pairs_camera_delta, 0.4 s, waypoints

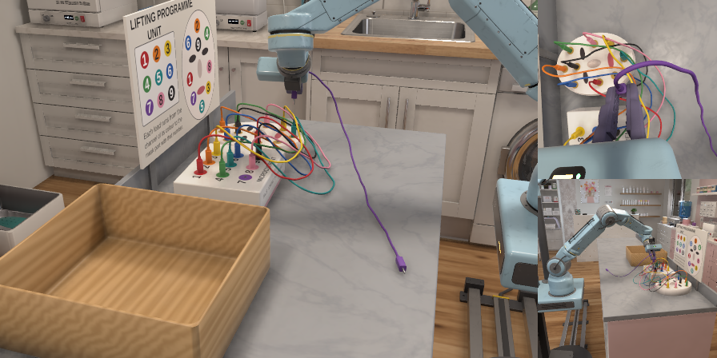R 61 -199 1230, 11 38 92, 99 8 -15, 11. Base. Camera 554, 0 -90 -44

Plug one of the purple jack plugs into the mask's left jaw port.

position x=-21 y=+14 z=+6 rotation rx=+10.0 ry=-14.5 rz=-7.3 grip=-11
